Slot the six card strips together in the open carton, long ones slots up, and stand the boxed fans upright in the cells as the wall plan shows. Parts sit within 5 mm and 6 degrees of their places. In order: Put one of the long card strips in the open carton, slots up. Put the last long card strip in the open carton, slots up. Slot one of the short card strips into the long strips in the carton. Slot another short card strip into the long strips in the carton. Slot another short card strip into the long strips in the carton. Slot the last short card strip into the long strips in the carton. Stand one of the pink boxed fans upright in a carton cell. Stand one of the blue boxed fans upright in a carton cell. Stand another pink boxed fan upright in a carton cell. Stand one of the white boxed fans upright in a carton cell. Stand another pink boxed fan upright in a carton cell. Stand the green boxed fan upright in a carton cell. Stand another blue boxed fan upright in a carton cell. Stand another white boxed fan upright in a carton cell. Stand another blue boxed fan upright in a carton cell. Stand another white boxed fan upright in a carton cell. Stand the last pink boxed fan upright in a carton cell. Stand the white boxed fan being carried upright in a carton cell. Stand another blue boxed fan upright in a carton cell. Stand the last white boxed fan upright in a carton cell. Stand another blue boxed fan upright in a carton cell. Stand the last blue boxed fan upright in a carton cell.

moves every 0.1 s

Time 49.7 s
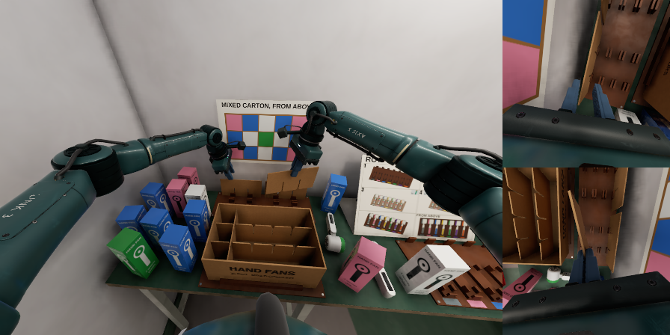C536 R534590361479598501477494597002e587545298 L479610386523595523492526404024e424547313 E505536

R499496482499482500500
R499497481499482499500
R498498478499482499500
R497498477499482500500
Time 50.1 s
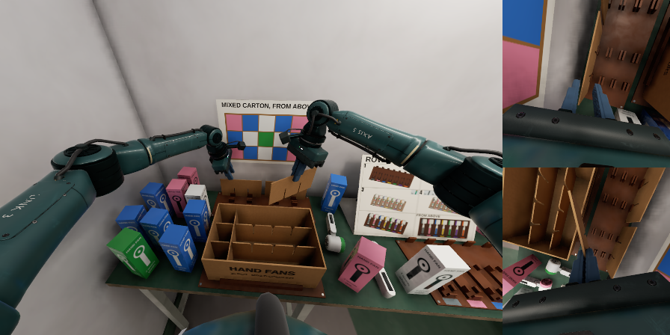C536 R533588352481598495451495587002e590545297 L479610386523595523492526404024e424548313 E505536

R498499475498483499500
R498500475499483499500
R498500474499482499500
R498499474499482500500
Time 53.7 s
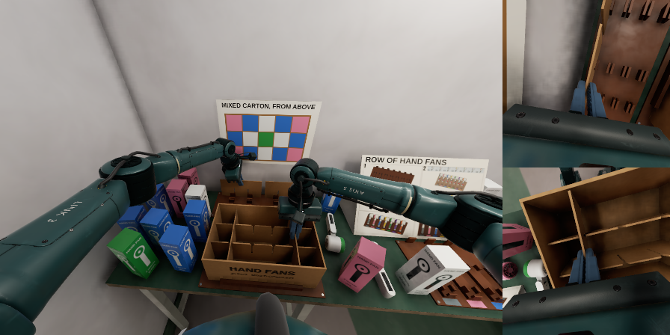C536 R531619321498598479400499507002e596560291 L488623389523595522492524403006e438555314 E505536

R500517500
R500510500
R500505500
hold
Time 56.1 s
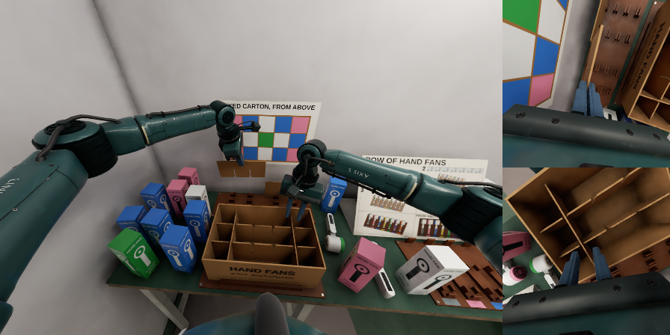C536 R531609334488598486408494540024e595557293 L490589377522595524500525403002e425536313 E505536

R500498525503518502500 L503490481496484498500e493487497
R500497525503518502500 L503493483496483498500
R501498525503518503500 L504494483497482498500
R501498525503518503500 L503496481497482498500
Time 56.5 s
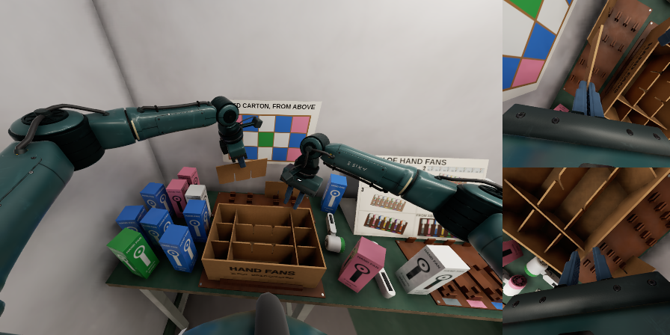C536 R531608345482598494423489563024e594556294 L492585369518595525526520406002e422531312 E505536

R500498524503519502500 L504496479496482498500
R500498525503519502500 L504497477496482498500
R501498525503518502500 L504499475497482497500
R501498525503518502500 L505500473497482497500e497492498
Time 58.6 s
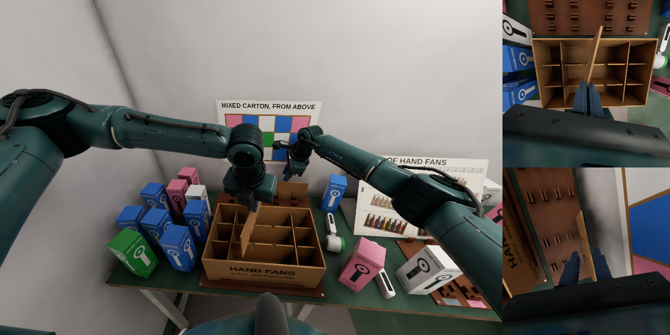C536 R533608381480594526506474596024e579556300 L500588324506598520595501470002e422524310 E505536

R503504501500501500495 L500504500
R506510502 L500509500500499500500
R510518504 L500510500500498500500
R512524505501500500500 L500509501500496500500
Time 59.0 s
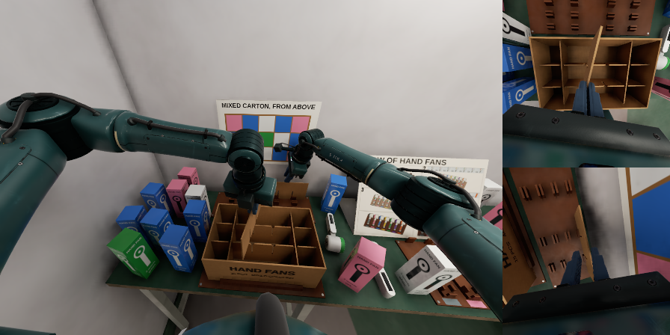C536 R536613382481594526507474596019e578558300 L500591324505598520596501471002e423526311 E505536

R507524505 L500508501500492500500
R501521506 L500507500500488500500
R497517505 L500507500500487500500
R497513503500500499481 L500510500500489500500e506502502
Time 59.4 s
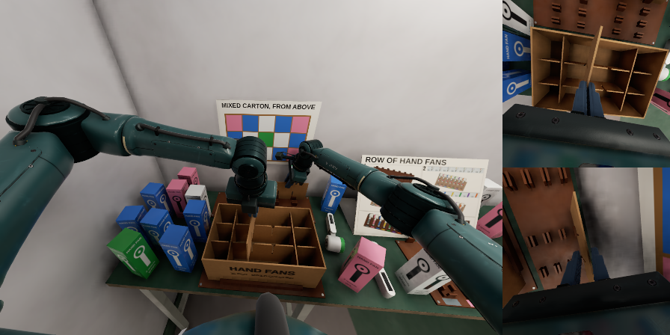C536 R537622385480594527507474596019e574561300 L500595324502598520599501487002e425527312 E505536

R498507502 L500519500500493500500e505504502
R500502501500500500500 L500526500e504512503
L499526500e503515503
L500522500e502512502
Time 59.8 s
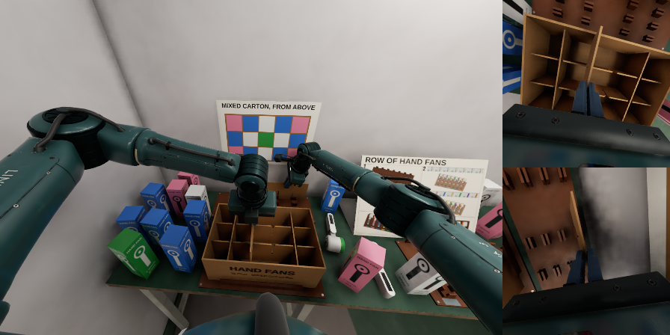C536 R536624385481595526507475596007e572562300 L499605324501598520600501493002e427532313 E505536

L500518500e501508501
L500514500
L500514500
L500517500
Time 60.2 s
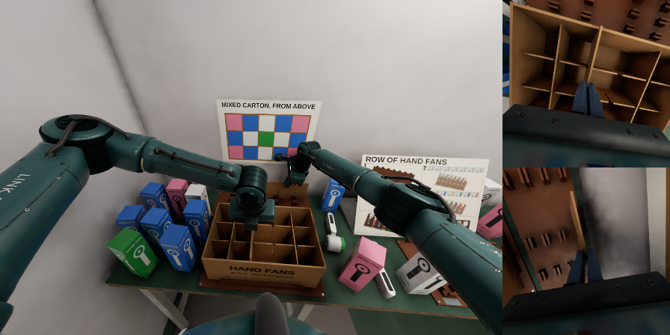C536 R536623385481595526507475597006e572562300 L499611324501598520600501493002e428535313 E505536

L500520500
L500521500
L500517500
L501511499
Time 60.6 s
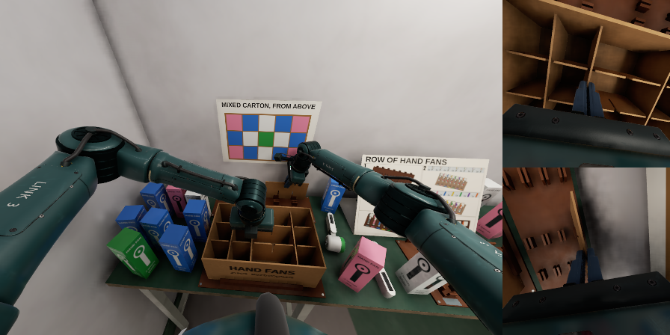C536 R536623385481595526507475597006e572562300 L499620324501598520600501493002e429540314 E505536

L501505500
L500504499
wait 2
R500495501 L500504499500500500522
R500488501
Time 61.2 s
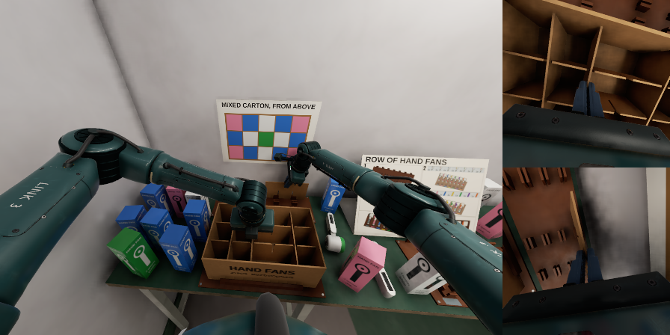C536 R536623385481595526507475597006e572562300 L500620324501598521600501493002e429540314 E505536

R500477501
R500463500 L500498499
R499449498 L499492498
R497453494 L499487500500500500540
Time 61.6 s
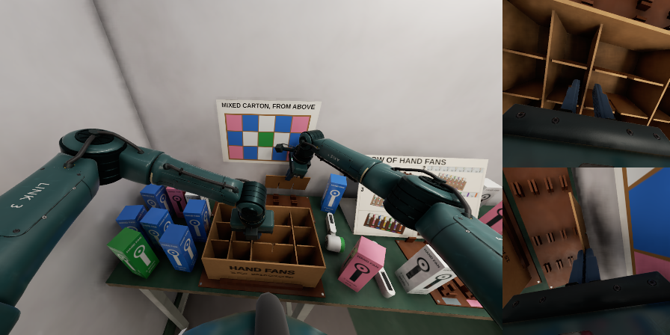C536 R536611385481594527507474596002e576556301 L499620324501598521600501493024e429540314 E505536

R493454486 L500479501
R491456477500499500500 L499468501e495480498
R492468475499493499500 L495458504e490474496
R492481479498487499500 L490453510e484473493
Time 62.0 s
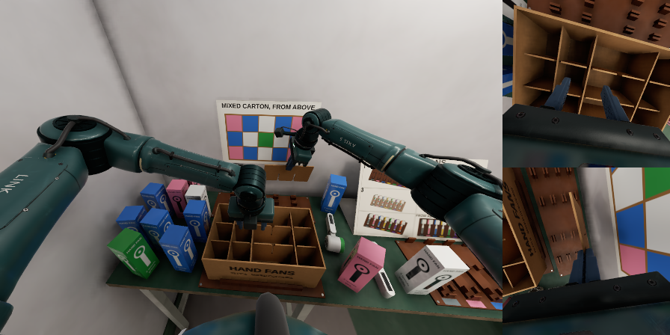C536 R533593376481595526503474596002e585549299 L498607325501598521600501493059e426533313 E505536

R492490482497484499500 L481457518
R493493483496483498500 L474463524499501500500
R493493482496482498500 L467475530497501500500
R493495481497482498500 L463487534495502501500
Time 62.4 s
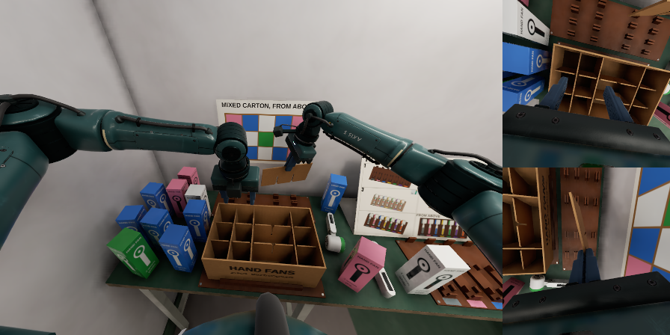C536 R530589368477596516477479595002e586547299 L488591335501598519600500491064e415526308 E505536

R493496479497482498500 L461496536495502501500
R492497477496483498500 L460502536496502501500e482506493
R491498474496483497500 L460504536496502501500e487506495
R491499472497482497500 L460505536496501501500e492505497
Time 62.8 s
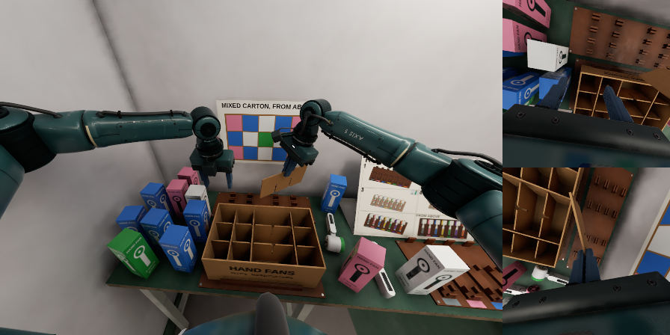C536 R527588358478597505452484586002e587547298 L471590351501599511599500488064e407529305 E505536

R491500472497482498500 L460505536497501501500
R490500471496483498500 L461504537497502501500
R490499471496483498500 L461504536497502501500
R491499471497482498500 L461504536497501501500
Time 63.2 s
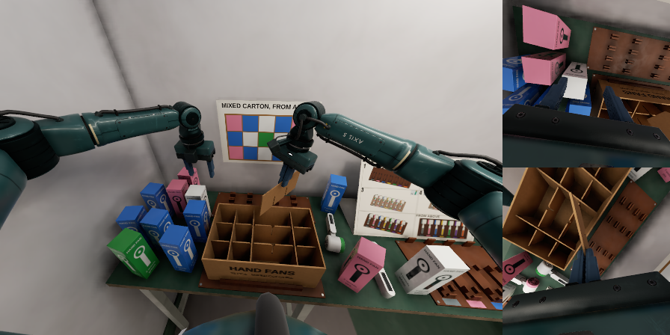C536 R522587345481598495430490571002e588547298 L453592367501600505599500486064e406532306 E505536

R491499471497482498500 L461504536497501501500
R491500471496483498500 L463503536498502501500
R491500472496483498500 L468505531498502501500
R492499473497483498500 L475507524498501501500
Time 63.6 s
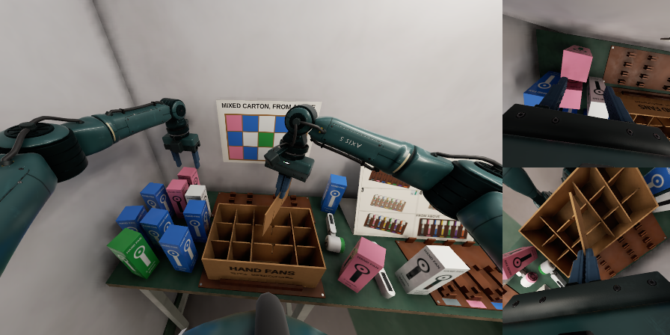C536 R519587332487598486413495550002e587548298 L437594382501600500599499484064e415537310 E505536

R493499476497485498500 L485509514
R493499479497488499500 L494510506
R494500484498491499500e496496502 L499507502
R496501489499493499500e499492501
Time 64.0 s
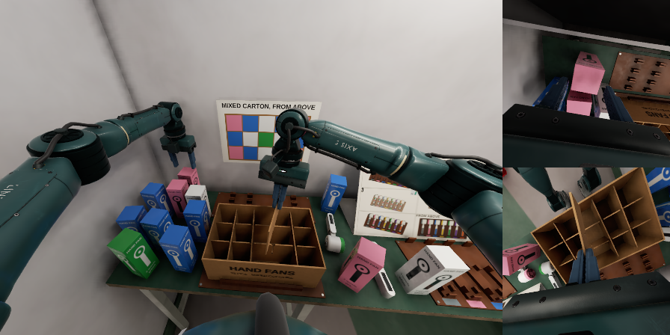C536 R516587323492598481405499532002e586547299 L433598385500600499599500484064e421540312 E505536

R498503494e501493500
R500505499e501495500
R500504500 Le501498501
hold
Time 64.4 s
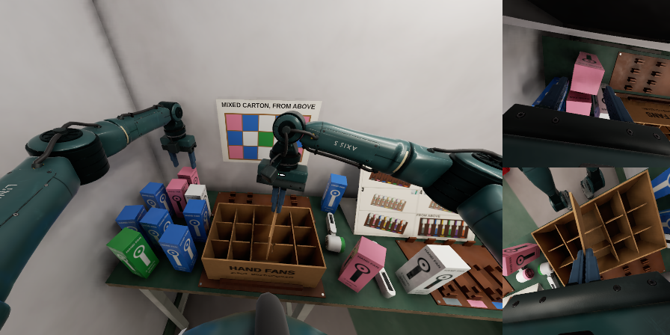C536 R515588321493598480404499529002e586544299 L433598385500600499599500484064e420539312 E505536

R500500500500500500500
hold
R500501501500500500506 L500501500
R500505501 L500505500
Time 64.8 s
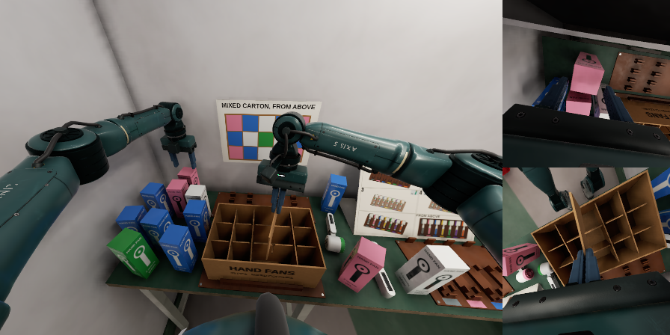C536 R515589321493598480404499529002e586544299 L433598386500600500599500484064e420539312 E505536

R501509501 L500511500
R501511502500499499500 L500521500
R500510502500497499500 L500527500500500499496
R499508501500492500500 L500523501
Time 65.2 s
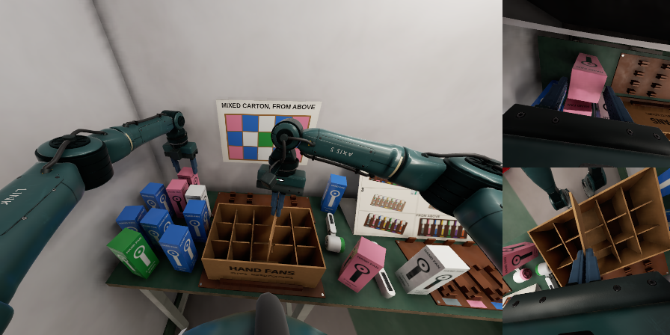C536 R515593322494598480404500527002e585546299 L433606385501600499599499484064e421544312 E505536

R500507500501489500500 L500515500
R501507499501487500500 L500507500500500500496
R500509499500487500500
R500517500 L500500500500500500496
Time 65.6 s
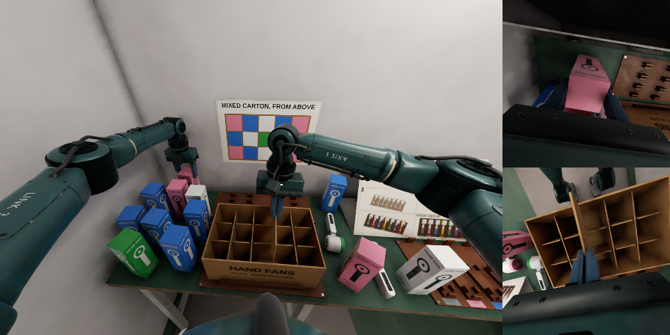C536 R515596322498598480400500509002e584548300 L433610386501600499599499484056e422546312 E505536

R500526500500498500500
R500527500
R500524500
R500518500
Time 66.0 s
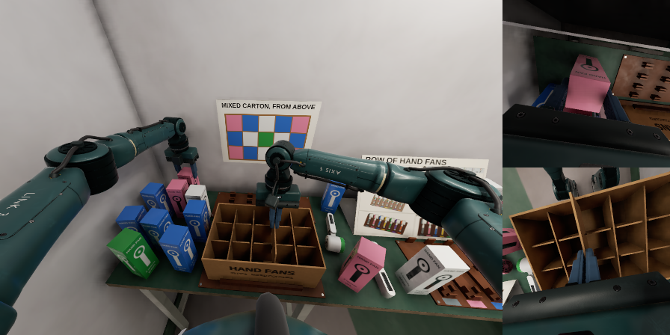C536 R515607322498598480400500507002e583553299 L433610386501600500599499484055e422546312 E505536

R500515500
R500515501
R500517500
R500520500
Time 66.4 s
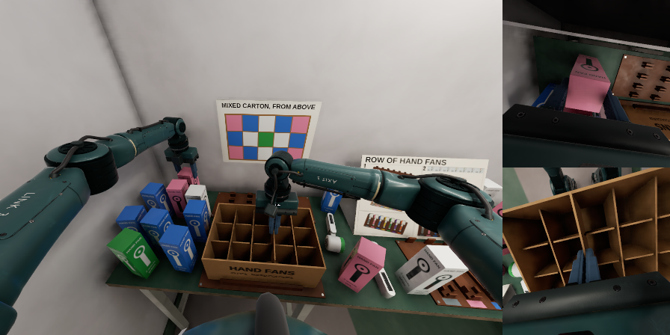C536 R515614322498598480400500507002e583557299 L433610386501600500599499484055e422546312 E505536

R500521500
R500517500
R500511500
R500505500
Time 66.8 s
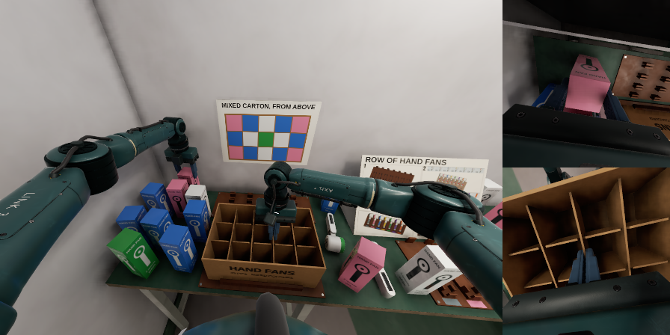C536 R515622322498598480400500507002e582560298 L433610386501600500599499484055e422546312 E505536

hold
hold
R500502500500500500522 L500494500
L500487500
L500474500
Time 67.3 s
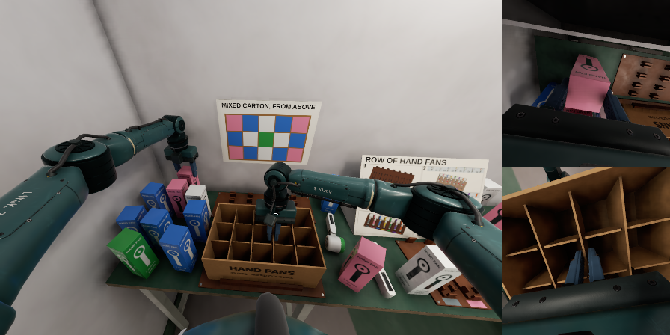C536 R515622322498598480400500507014e582560298 L433608386501600499599499484055e421545312 E505536

R500498500 L500462500e497479499
R500493499 L500452500e500474500
R500488499 L501447500e503473499
R501485499500501500500 L502445498
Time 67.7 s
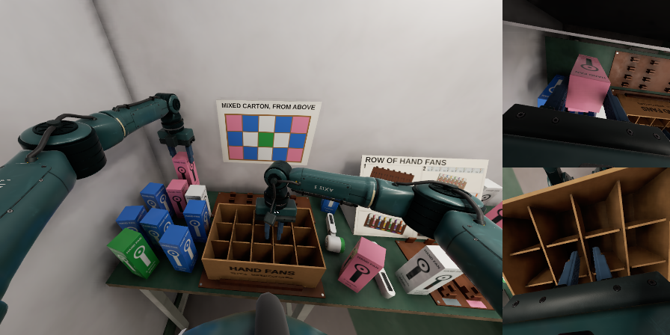C536 R515620322498598480400500507024e583559298 L433588386501600500599499484055e421535312 E505536

R502484499500504500500 L504446496
R502487499500509500500 L510449490
R501493498500514500540 L517453483
R501495497500517500500 L525464475500499500500e484477489
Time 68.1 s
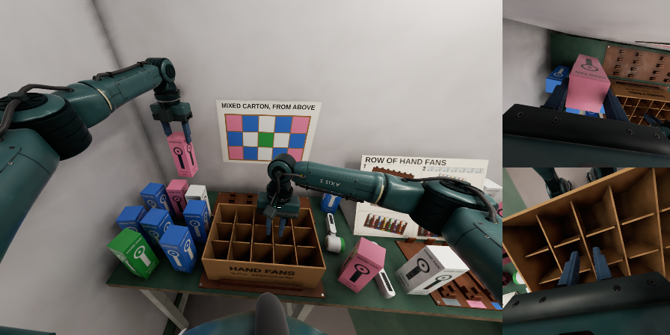C536 R516615321496598480402500520025e585557298 L438566381501600500599499484055e419524309 E505536

R502494497500519500500 L532477468500498500500
R502492497500519500500 L536491463499497500500
R502492497499519500500 L538502461499497500500
R503493498499519500500 L539510461
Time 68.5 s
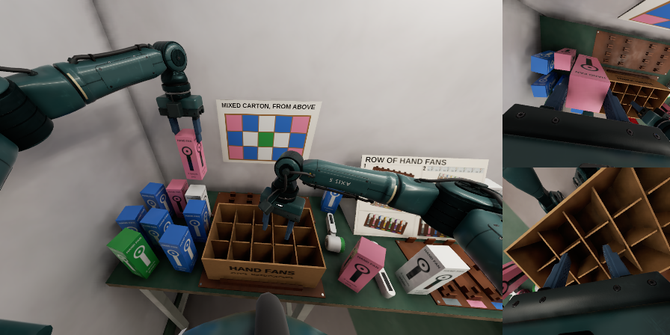C536 R517611320490598482412500548062e589556296 L452560365499600500599501487055e411519305 E505536

R503494497500518501500 L539513462500498499500e492499496
R503494497501518501500 L538514463499498499500e497498498
R502493497500519500500 L536514465499498499500
R502493498499519500500 L533513468500498499500
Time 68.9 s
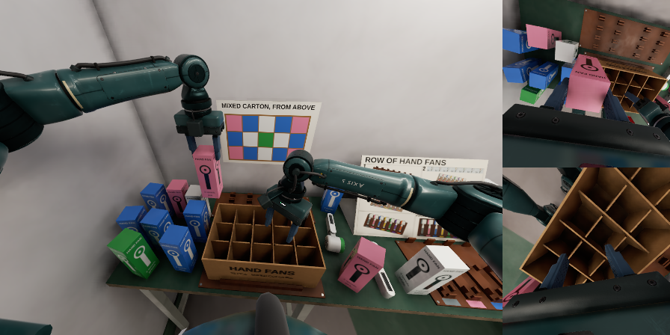C536 R518609319485598486429500570064e594556294 L469566349500600500599500490055e410519304 E505536

R502493498500518500500 L527512473500498500500
R503493497500518500500 L519515481
R503493497500519500500 L511517489
R503493498500519500500 L504514496
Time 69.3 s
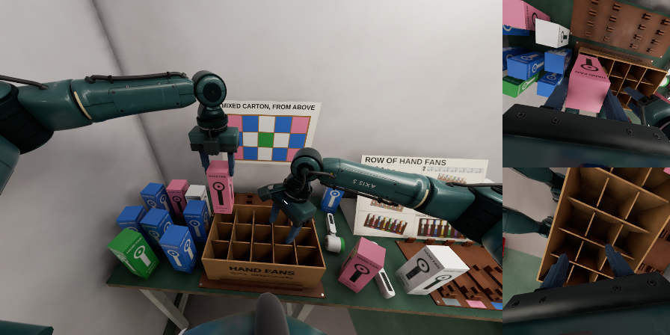C536 R519605318482598490452500588064e598555291 L477573340499600500600501492055e411520305 E505536

R502493498500518500500 L501509500
R503493498500518500500 L500505500
R503493498500519500500
R503493498500519500500
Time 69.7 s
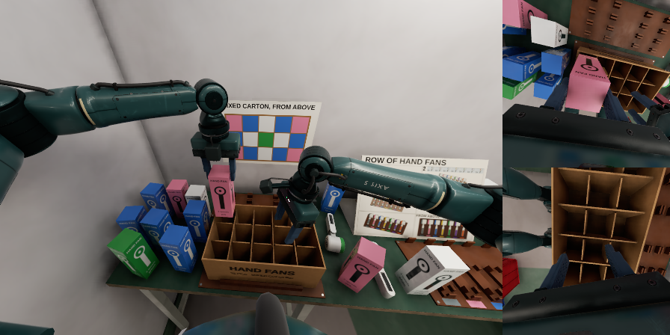C536 R520602317480598496479500598064e601554290 L477576340500600500600500492055e411522306 E505536

R503493498500519500500
R503493498500518500500
R503493497500518500500
R504493497500519500500
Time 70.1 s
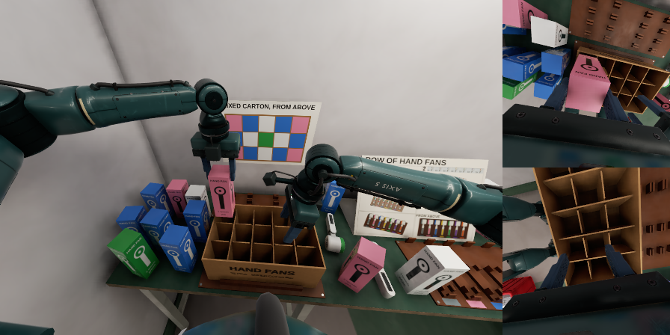C536 R522599316479598502507500600064e603553288 L477576340500600500600500492055e411522306 E505536

R504493498500519501500
R503493498500518501500
R503493498500518500500
R504493497500519500500
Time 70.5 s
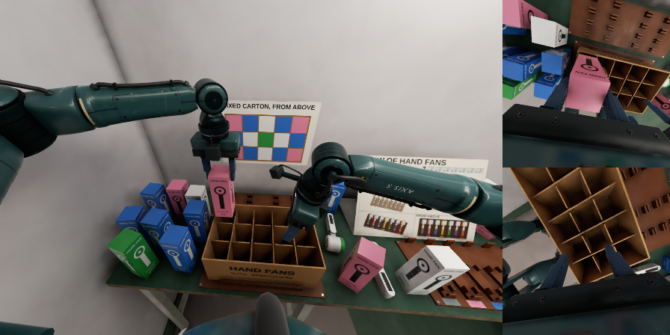C536 R523596315480598508535500594064e605552287 L477575340500600500600500492055e411522306 E505536

R504494497500519500500
R503494498499516500500
R503495499499513500500e501494500
R502497499500509500500
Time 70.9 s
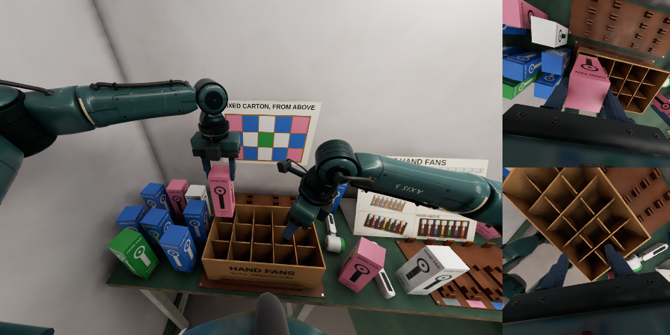C536 R525593314482598512557500582064e606550286 L477575340500600500600500492055e411521306 E505536

R501498498500506500500
R501499499500503500500
hold
R500500500
hold
L500500500
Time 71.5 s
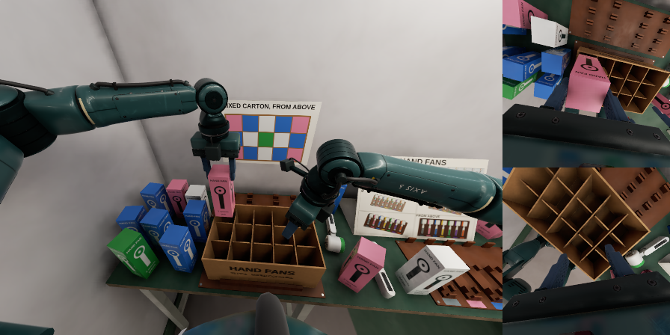C536 R525593313483598513562500579064e606549286 L477575340500600500600500492055e411521306 E505536

L500502501
L500506501e501499500
L500510501
L500513501
